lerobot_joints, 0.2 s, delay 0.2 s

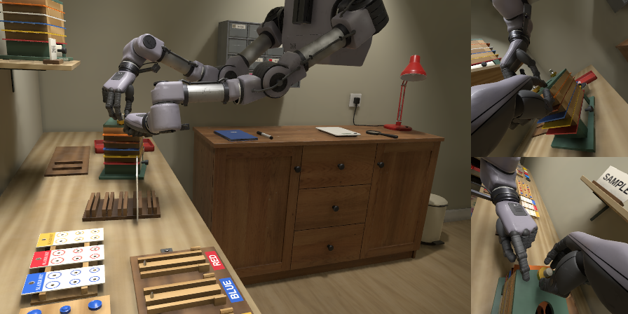R joints 45 -9 68 15 -84 -34, 678 -125 205, -1 0 -100, 75 66 0, 27, tips 15 26 124, 22 68 125, 5 68 125, -11 40 66, -27 38 60. L joints 50 -10 36 65 -70 -88, 644 -57 134, 11 -56 -82, -16 81 -57, 0, tips 32 -78 94, 28 -122 115, 5 -40 64, -11 -38 59, -27 -36 54. Torso joints 580. Base. Camera 918 1069 396, -47 -85 -26, -88 47 5
{"right_j1.pos": 45.3, "right_j2.pos": -8.8, "right_j3.pos": 68.4, "right_j4.pos": 15.1, "right_j5.pos": -83.9, "right_j6.pos": -34.0, "right_grip.pos": 28, "right_thumb_x.pos": 15.1, "right_thumb_y.pos": 25.7, "right_thumb_z.pos": 124.3, "right_index_x.pos": 22.3, "right_index_y.pos": 67.8, "right_index_z.pos": 125.5, "right_middle_x.pos": 5.0, "right_middle_y.pos": 67.7, "right_middle_z.pos": 125.1, "right_ring_x.pos": -11.3, "right_ring_y.pos": 40.2, "right_ring_z.pos": 66.2, "right_little_x.pos": -27.0, "right_little_y.pos": 37.5, "right_little_z.pos": 59.9, "left_j1.pos": 49.6, "left_j2.pos": -9.9, "left_j3.pos": 36.1, "left_j4.pos": 65.4, "left_j5.pos": -70.4, "left_j6.pos": -87.6, "left_grip.pos": 0, "left_thumb_x.pos": 32.4, "left_thumb_y.pos": -78.2, "left_thumb_z.pos": 94.0, "left_index_x.pos": 27.8, "left_index_y.pos": -122.1, "left_index_z.pos": 115.1, "left_middle_x.pos": 5.0, "left_middle_y.pos": -40.1, "left_middle_z.pos": 64.2, "left_ring_x.pos": -11.2, "left_ring_y.pos": -37.7, "left_ring_z.pos": 58.9, "left_little_x.pos": -26.8, "left_little_y.pos": -36.0, "left_little_z.pos": 54.4, "t1.pos": 579.7, "forward.pos": 0.0, "left.pos": 0.0, "turn_left.pos": 0.0}

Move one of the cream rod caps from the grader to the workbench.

{"right_j1.pos": 45.2, "right_j2.pos": -8.7, "right_j3.pos": 68.7, "right_j4.pos": 15.0, "right_j5.pos": -84.1, "right_j6.pos": -34.0, "right_grip.pos": 13, "right_thumb_x.pos": 15.1, "right_thumb_y.pos": 33.3, "right_thumb_z.pos": 124.3, "right_index_x.pos": 21.0, "right_index_y.pos": 58.1, "right_index_z.pos": 125.6, "right_middle_x.pos": 5.0, "right_middle_y.pos": 59.1, "right_middle_z.pos": 125.2, "right_ring_x.pos": -11.4, "right_ring_y.pos": 40.4, "right_ring_z.pos": 66.5, "right_little_x.pos": -27.0, "right_little_y.pos": 37.5, "right_little_z.pos": 60.2, "left_j1.pos": 49.4, "left_j2.pos": -10.3, "left_j3.pos": 35.7, "left_j4.pos": 63.9, "left_j5.pos": -69.9, "left_j6.pos": -87.4, "left_grip.pos": 0, "left_thumb_x.pos": 32.3, "left_thumb_y.pos": -78.2, "left_thumb_z.pos": 94.0, "left_index_x.pos": 25.8, "left_index_y.pos": -107.0, "left_index_z.pos": 123.0, "left_middle_x.pos": 5.0, "left_middle_y.pos": -39.9, "left_middle_z.pos": 65.0, "left_ring_x.pos": -10.8, "left_ring_y.pos": -37.7, "left_ring_z.pos": 58.9, "left_little_x.pos": -26.9, "left_little_y.pos": -36.0, "left_little_z.pos": 54.3, "t1.pos": 579.2, "forward.pos": 0.0, "left.pos": -0.1, "turn_left.pos": 0.0}
